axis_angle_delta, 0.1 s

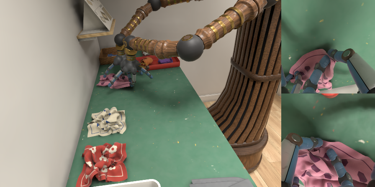R 812 -140 16, 8 -1 -100, -4 100 -2, 20, tips 0 -32 176, 140 0 161, 0 8 176, -140 0 161. L 752 55 54, 12 -10 -99, -29 95 -13, 0, tips 0 12 180, 146 0 157, 0 -5 172, -146 0 157. Base. Camera 706 1157 644, -1 -85 -52, -99 7 -10

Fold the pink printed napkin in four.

right position: 0.0 -0.1 -0.1; rotation: -0.01 -0.90 0.44 0.2; gripper: 2.8; thumb: 0.0 0.1 0.2; index: 0.0 0.0 0.0; middle: 0.0 1.0 0.6; ring: 0.0 0.0 0.0
left position: 0.0 -0.1 0.0; thumb: 0.0 -0.9 -0.5; middle: 0.0 1.3 -0.9
base: 0.0 0.0 0.0
